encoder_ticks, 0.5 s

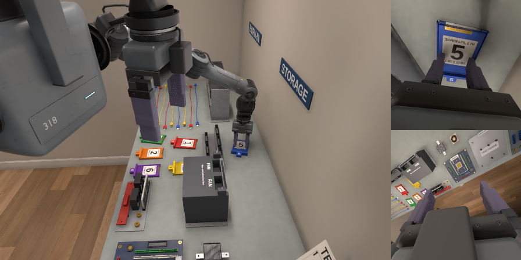R joints 167 14 -135 114 -39 60 -172, 382 -88 596, 0 0 -100, 0 -100 0, 94. L joints 49 51 -80 30 -61 19 -19, 417 583 24, 1 -22 -97, 100 5 0, 44. Torso joints 685. Base. Camera 546 -394 806, -29 76 -58, 95 32 -4
3948,2202,509,3350,1601,2726,92,94,2601,2632,1137,2394,1356,2265,1828,44,685,0,0,2048

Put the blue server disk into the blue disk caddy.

3949,2202,509,3350,1601,2728,91,94,2592,2643,1150,2417,1357,2254,1834,44,685,0,0,2048
